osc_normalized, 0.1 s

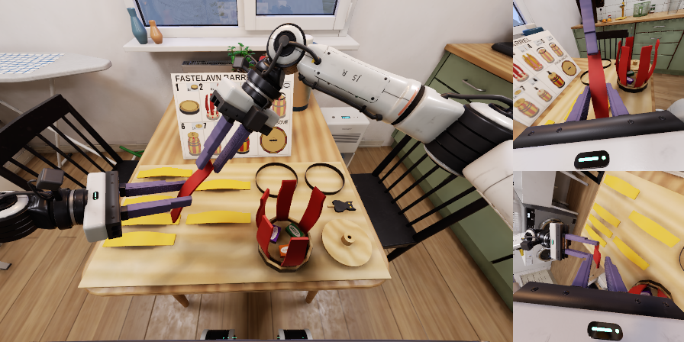R 434 100 235, -30 59 -75, 34 -67 -67, 30. L 400 166 174, 42 -83 -37, -89 -45 0, 38. Base. Head 0 49. Camera 148 0 537, 66 0 -75, 0 -100 0

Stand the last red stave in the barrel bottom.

[0.000, 0.000, 0.000, 0.000, 0.000, 0.000, 0.53, 0.000, 0.000, 0.000, 0.000, 0.000, 0.000, 0.56, 0.000, 0.000, 0.000, 0.000, 0.000]
